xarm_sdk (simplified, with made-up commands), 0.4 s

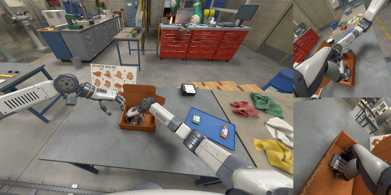R 531 77 820, 0 0 -100, 14 99 0, 67, tips 15 5 124, 21 87 126, 4 87 125, -12 87 121, -27 87 109. L 436 136 1071, -12 -19 -97, -34 93 -14, 50, tips 15 -14 124, 21 -80 126, 4 -79 125, -12 -80 121, -28 -82 110. Base. Head -2 45. Camera 131 -3 1460, 71 -3 -70, -4 -100 0
right.set_servo_cartesian([530.9, 76.6, 820.2, 179.9, 0.3, 172.0])
right.set_gripper_position(597)
right.move_thumb(14.6, 5.0, 124.5)
right.move_index(21.2, 87.4, 125.7)
right.move_middle(3.7, 87.4, 125.3)
right.move_ring(-12.0, 87.4, 121.5)
right.move_little(-27.4, 87.1, 109.4)
left.set_servo_cartesian([436.3, 135.8, 1071.0, -171.6, -10.2, -161.4])
left.set_gripper_position(442)
left.move_thumb(15.0, -14.3, 124.4)
left.move_index(21.5, -79.5, 125.5)
left.move_middle(3.5, -78.9, 125.5)
left.move_ring(-12.1, -79.8, 121.3)
left.move_little(-27.6, -81.7, 109.6)
base.move(0.0, 0.0, 0.0)
head.move(-2.5, 44.8)

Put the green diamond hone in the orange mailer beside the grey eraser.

right.set_servo_cartesian([530.9, 76.5, 829.2, 179.9, 0.2, 172.0])
right.set_gripper_position(589)
right.move_thumb(14.6, 6.5, 124.5)
right.move_index(21.1, 88.2, 125.7)
right.move_middle(3.8, 87.6, 125.3)
right.move_ring(-12.0, 87.8, 121.5)
right.move_little(-27.5, 90.2, 109.4)
left.set_servo_cartesian([436.3, 135.8, 1071.1, -171.6, -10.2, -161.4])
left.move_thumb(14.8, -14.0, 124.8)
left.move_index(21.6, -80.0, 125.3)
left.move_middle(3.6, -78.6, 125.3)
left.move_ring(-12.1, -80.0, 121.3)
left.move_little(-27.7, -81.9, 109.6)
